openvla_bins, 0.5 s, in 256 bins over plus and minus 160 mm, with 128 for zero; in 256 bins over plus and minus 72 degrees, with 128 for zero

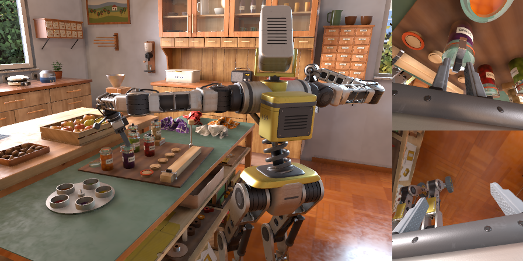R 574 -102 1548, -1 96 28, 96 -7 27, 110. L -311 54 1347, 35 86 39, -36 -26 90, 26. Base. Camera 555, 1 -96 -28

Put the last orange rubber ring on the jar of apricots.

128 128 128 128 128 128 255 150 112 104 124 125 138 168 128 128 128
